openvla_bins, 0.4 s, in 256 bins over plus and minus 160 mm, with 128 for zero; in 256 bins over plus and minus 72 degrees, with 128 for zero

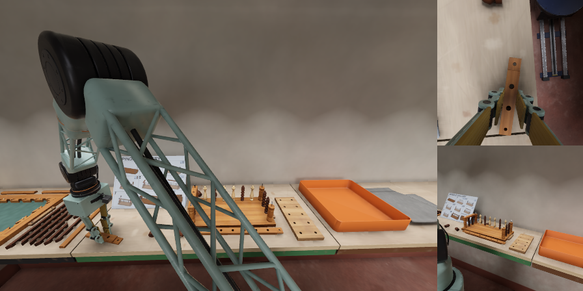R -524 404 662, 0 94 34, -21 34 -92, 27. Base. Head -21 20. Camera 1482, 0 -94 -34

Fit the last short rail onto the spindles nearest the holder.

130 107 121 128 124 126 0 128 128 128 128 128
